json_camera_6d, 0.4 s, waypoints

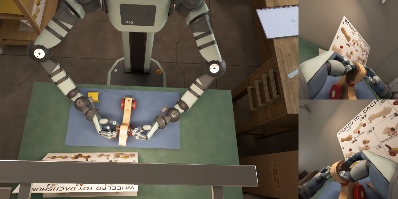R -146 131 943, 99 15 5, -12 92 -38, 19, tips 13 22 105, 19 54 105, 6 54 104, -8 36 47. L -72 138 943, -99 -12 -4, 10 -94 33, 0, tips 13 -45 101, 19 -40 104, 4 -40 103, -8 -35 48. Base. Camera 1065, 6 -32 -95
{"right": {"position": [-0.146, 0.131, 0.943], "rotation": [0.105, -0.364, -0.925, -0.116, 0.920, -0.375], "gripper": 0.019, "thumb": [0.013, 0.022, 0.105], "index": [0.019, 0.054, 0.105], "middle": [0.006, 0.054, 0.104], "ring": [-0.008, 0.036, 0.047]}, "left": {"position": [-0.072, 0.138, 0.943], "rotation": [0.079, -0.319, -0.945, 0.100, -0.940, 0.326], "gripper": 0.000, "thumb": [0.013, -0.045, 0.101], "index": [0.019, -0.040, 0.104], "middle": [0.004, -0.040, 0.103], "ring": [-0.008, -0.035, 0.048]}, "base": [0.000, 0.000, 0.000]}

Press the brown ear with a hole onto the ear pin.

{"right": {"position": [-0.144, 0.131, 0.942], "rotation": [0.104, -0.364, -0.926, -0.119, 0.919, -0.375], "gripper": 0.004, "thumb": [0.016, 0.051, 0.093], "index": [0.018, 0.041, 0.101], "middle": [0.005, 0.040, 0.098], "ring": [-0.008, 0.036, 0.047]}, "left": {"position": [-0.072, 0.138, 0.943], "rotation": [0.079, -0.319, -0.945, 0.100, -0.940, 0.326], "gripper": 0.000, "thumb": [0.016, -0.065, 0.089], "index": [0.015, -0.028, 0.098], "middle": [0.004, -0.031, 0.098], "ring": [-0.008, -0.036, 0.047]}, "base": [0.000, 0.000, 0.000]}
